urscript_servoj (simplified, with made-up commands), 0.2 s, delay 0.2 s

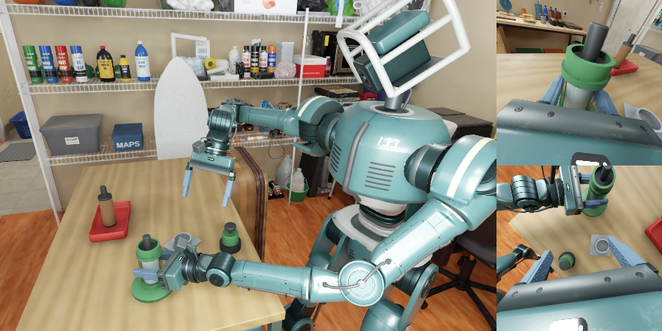R joints 81 71 -71 127 -98 79 13, 424 -245 198, 36 18 -92, 66 -74 11, 105. L joints 48 -10 -62 49 -140 6 -2, 607 -225 71, 62 -76 -19, -78 -63 0, 55. Torso joints 433. Base. Camera 745 405 628, -53 -74 -42, -82 57 2
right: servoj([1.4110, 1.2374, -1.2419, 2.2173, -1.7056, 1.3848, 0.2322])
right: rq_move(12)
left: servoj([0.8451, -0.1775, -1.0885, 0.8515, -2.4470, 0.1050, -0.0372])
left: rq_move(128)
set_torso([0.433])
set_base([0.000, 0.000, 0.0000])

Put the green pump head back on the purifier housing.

right: servoj([1.3619, 1.2495, -1.2866, 2.3039, -1.6414, 1.5241, 0.1003])
left: servoj([0.8507, -0.1806, -1.0970, 0.8344, -2.4385, 0.1074, -0.0340])
left: rq_move(150)
